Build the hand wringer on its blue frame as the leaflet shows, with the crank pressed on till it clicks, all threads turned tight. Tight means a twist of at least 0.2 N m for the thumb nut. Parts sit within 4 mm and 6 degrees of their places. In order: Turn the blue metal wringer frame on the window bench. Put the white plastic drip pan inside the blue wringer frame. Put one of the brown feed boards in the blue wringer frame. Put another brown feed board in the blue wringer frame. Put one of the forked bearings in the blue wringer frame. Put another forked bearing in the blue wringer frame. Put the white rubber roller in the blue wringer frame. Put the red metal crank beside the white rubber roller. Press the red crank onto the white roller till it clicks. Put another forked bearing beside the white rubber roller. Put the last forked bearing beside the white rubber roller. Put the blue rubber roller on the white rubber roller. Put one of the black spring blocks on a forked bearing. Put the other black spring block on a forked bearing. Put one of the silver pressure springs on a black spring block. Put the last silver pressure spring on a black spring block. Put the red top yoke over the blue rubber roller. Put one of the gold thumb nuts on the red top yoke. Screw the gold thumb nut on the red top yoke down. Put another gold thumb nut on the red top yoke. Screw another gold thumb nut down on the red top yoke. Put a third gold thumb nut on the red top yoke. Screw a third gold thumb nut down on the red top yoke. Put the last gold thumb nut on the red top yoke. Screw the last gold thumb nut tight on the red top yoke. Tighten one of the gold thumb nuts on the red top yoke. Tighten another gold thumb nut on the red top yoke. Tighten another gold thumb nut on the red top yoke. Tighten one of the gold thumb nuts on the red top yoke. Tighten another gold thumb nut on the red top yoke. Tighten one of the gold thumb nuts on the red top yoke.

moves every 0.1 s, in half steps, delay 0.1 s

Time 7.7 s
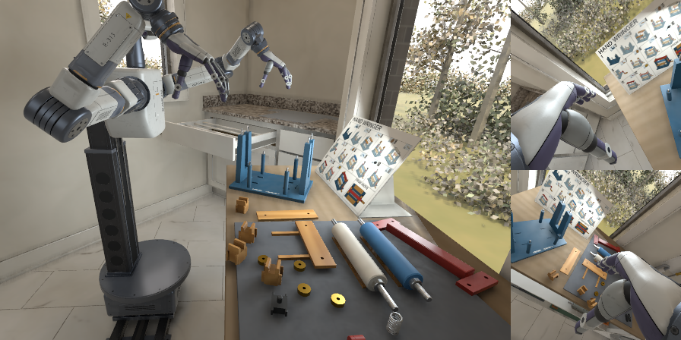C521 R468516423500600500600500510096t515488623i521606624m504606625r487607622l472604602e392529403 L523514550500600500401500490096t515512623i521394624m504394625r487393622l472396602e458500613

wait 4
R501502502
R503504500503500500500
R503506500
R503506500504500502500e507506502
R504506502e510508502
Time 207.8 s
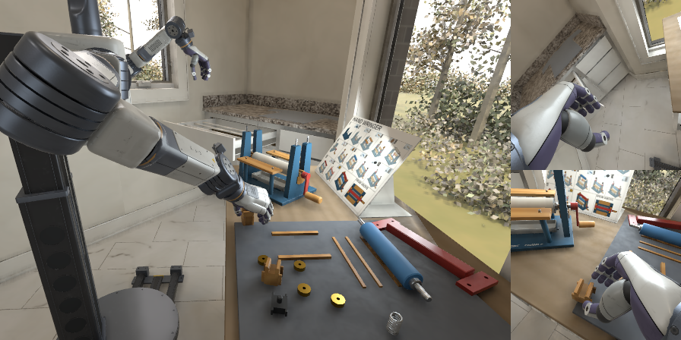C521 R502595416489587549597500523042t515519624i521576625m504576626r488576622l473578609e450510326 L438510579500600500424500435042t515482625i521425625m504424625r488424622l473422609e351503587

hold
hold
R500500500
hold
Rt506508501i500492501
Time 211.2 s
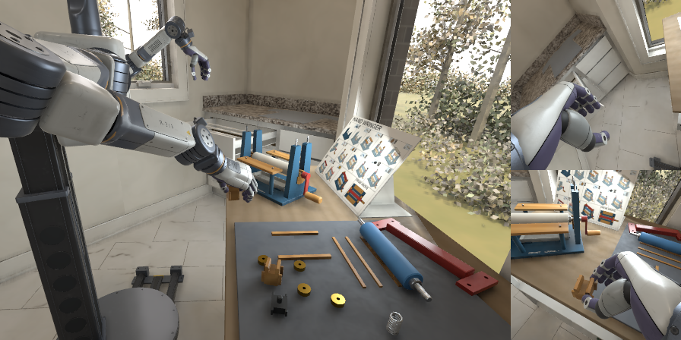C521 R490578419489587549597500523030t521527624i522568625m504576626r488576622l473578609e437504322 L438510579500600500424500435042t515482625i521425625m504424625r488424622l473422609e351503587

hold
hold
B501504505
B506514519
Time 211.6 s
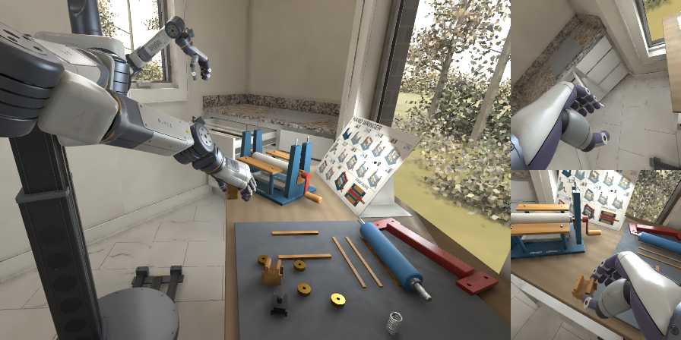C521 R490578420489587549597500523030t521527624i522568625m504576626r488576622l473578609e437504322 L437510579500600500424500435042t515482625i521425625m504424625r488424622l473422609e350503587

B512527538
B517537552
B520541557
B519536551
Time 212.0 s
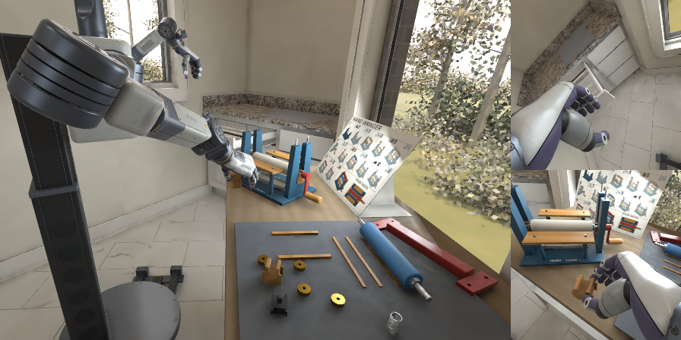C521 R491578450482587547593500536030t521527624i522568625m504576626r488576622l473578609e452504346 L418510601500600500433500426042t515482625i521425625m504424625r488424622l473422609e331503597

B514525537
B507511517
hold
hold
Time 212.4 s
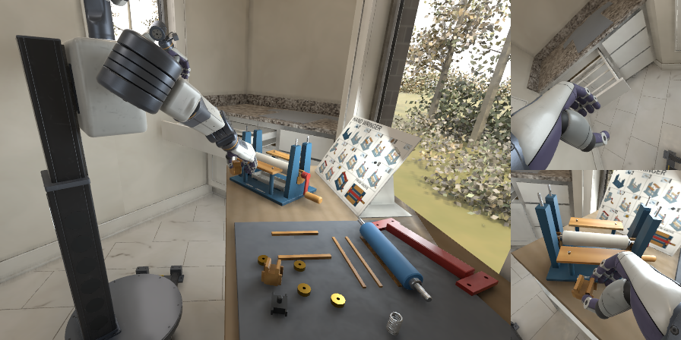C521 R490578466479587545591500542030t521527624i522568625m504576626r488576622l473578609e458504359 L407510612500600500438500421042t515482625i521425625m504424625r488424622l473422609e320503602

L502498496501500502500
hold
L496504508
hold
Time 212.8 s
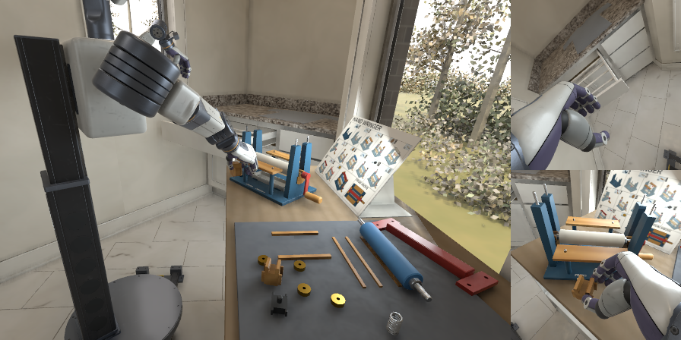C521 R490578465479587545591500542030t521527624i522568625m504576626r488576622l473578609e458504358 L407510611500600500438500421042t515482625i521425625m504424625r488424622l473422609e321503602

hold
hold
hold
hold
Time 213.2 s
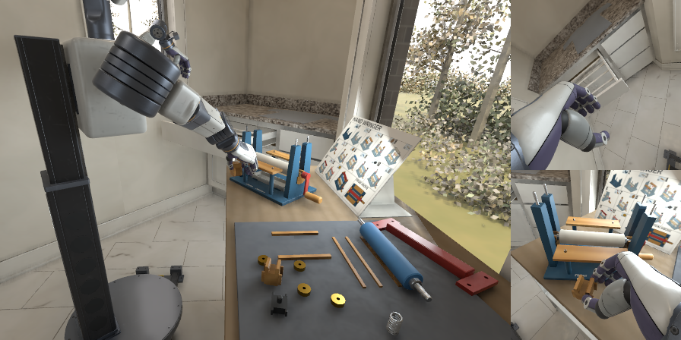C521 R490578464479587546591500542030t521527624i522568625m504576626r488576622l473578609e458504358 L408510611500600500438500421042t515482625i521425625m504424625r488424622l473422609e321503602

R502468506500496500500
R506438511500488500500
R509420524500476500500
R509428536501466502500
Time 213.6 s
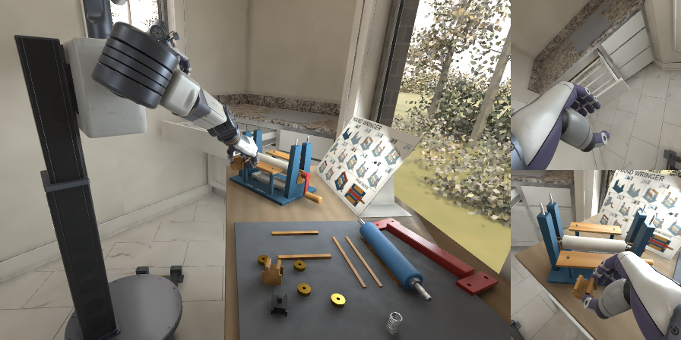C521 R491569466476587544588500548030t521527624i522568625m504576626r488576622l473578609e458499359 L408510611500600500438500421042t515482625i521425625m504424625r488424622l473422609e321503602

R512444547501460502500
R515458550503458503500
R517466549501458502500
R515466547504456502500
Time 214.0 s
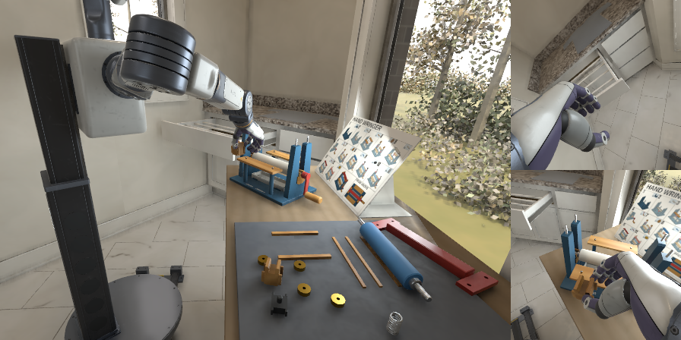C521 R493560475464586536572501569030t521527624i522568625m504576626r488576622l473578609e468499364 L408510611499600500438500421042t515482625i521425625m504424625r488424622l473422609e321503602

R512466547503456500500
R512466547503458500500
R512468547501458502500
R514468548501458502500
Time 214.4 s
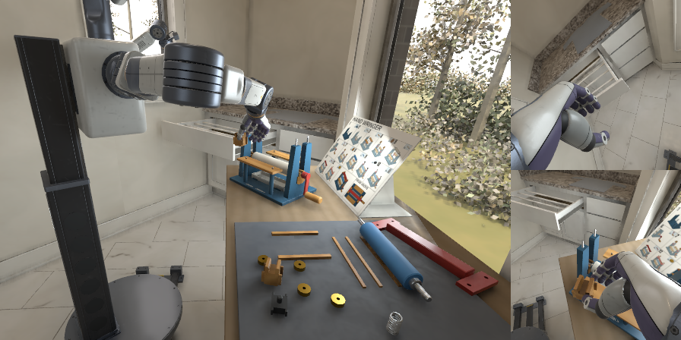C521 R495553483455585526550500587030t521527624i522568625m504576626r488576622l473578609e479506372 L408510611500600500438500421042t515482625i521425625m504424625r488424622l473422609e321503602

R514468548501456502500
R514468548501458502500
R514468548501458502500
R511470548500458503500e559520581
